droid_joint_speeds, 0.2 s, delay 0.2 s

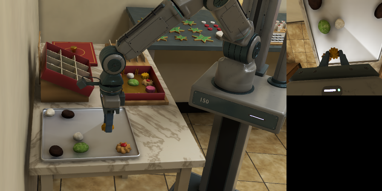R joints 8 45 -29 95 28 47 2, 545 -259 58, 0 0 -100, -78 -63 0, 32. Torso joints 566. Base. Camera 1488 283 755, -80 -37 -47, -46 88 10

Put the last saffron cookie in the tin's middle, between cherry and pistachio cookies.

[0.27, -0.30, 0.01, 0.57, -0.02, -0.30, -0.42, 0.73, 0.000, 0.000, 0.000, 0.00]
